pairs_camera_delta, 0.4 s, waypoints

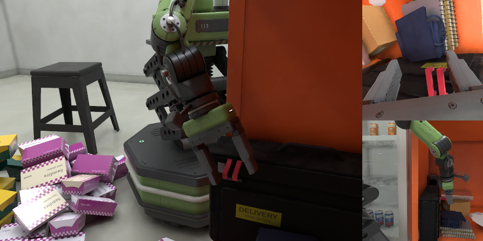R 98 98 550, 41 91 -4, -76 37 53, 70. Camera 538, -3 -93 -36

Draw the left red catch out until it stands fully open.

position x=-40 y=-34 z=+0 rotation rx=-5.1 ry=+4.7 rz=-1.9
